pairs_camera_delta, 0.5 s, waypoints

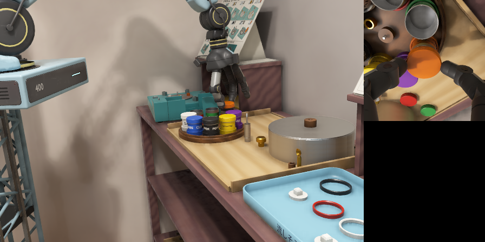R 152 -73 1355, 16 97 20, 56 -26 79, 47, tips 0 -37 176, 30 95 176, 0 34 177, -30 98 175. Camera 402, -7 -96 -26

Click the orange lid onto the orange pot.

position x=+2 y=+22 z=+6 rotation rx=+0.0 ry=-0.4 rz=+0.0 grip=-15 thumb thumb_x=+0 thumb_y=+11 thumb_z=-3 index index_x=+0 index_y=+0 index_z=+0 middle middle_x=+0 middle_y=-15 middle_z=-4 ring ring_x=+0 ring_y=+1 ring_z=+0
